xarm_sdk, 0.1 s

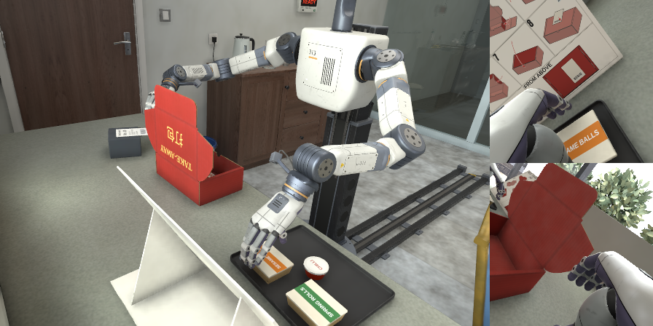R 636 -270 943, 36 34 -87, 64 58 50, 65, tips 15 7 124, 21 86 125, 4 86 125, -13 87 122, -27 89 109. L 717 387 855, 0 0 -100, -100 4 0, 96, tips 15 9 124, 21 -103 125, 4 -103 126, -12 -104 122, -28 -103 103. Base. Camera 1162 823 1366, -58 -69 -44, -78 62 6
right.set_servo_cartesian([635.6, -270.1, 943.3, 150.3, -0.4, 132.3])
right.set_gripper_position(572)
right.move_thumb(15.3, 6.6, 124.4)
right.move_index(21.2, 86.0, 125.1)
right.move_middle(4.0, 86.4, 125.0)
right.move_ring(-12.6, 86.5, 121.7)
right.move_little(-27.1, 88.5, 109.1)
left.set_servo_cartesian([716.8, 387.5, 855.5, 179.8, 0.1, -92.3])
left.set_gripper_position(850)
left.move_thumb(14.8, 9.2, 123.9)
left.move_index(20.7, -102.9, 125.1)
left.move_middle(3.6, -103.5, 125.7)
left.move_ring(-12.4, -103.8, 121.7)
left.move_little(-28.0, -102.5, 103.3)
base.move(0.0, 0.0, 0.0)

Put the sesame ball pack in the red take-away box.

right.set_servo_cartesian([635.7, -270.2, 943.2, 150.3, -0.4, 132.3])
right.move_index(20.5, 86.5, 125.2)
right.move_middle(4.0, 86.3, 124.9)
right.move_ring(-12.7, 86.7, 121.7)
right.move_little(-27.0, 88.7, 109.1)
left.set_servo_cartesian([717.6, 386.9, 842.5, 179.8, 0.1, -92.8])
left.set_gripper_position(776)
left.move_thumb(14.8, 3.6, 124.5)
left.move_index(20.7, -97.9, 125.1)
left.move_middle(4.4, -100.1, 125.7)
left.move_ring(-12.4, -98.8, 121.7)
left.move_little(-28.1, -99.4, 104.8)
base.move(-0.1, 0.1, 0.0)
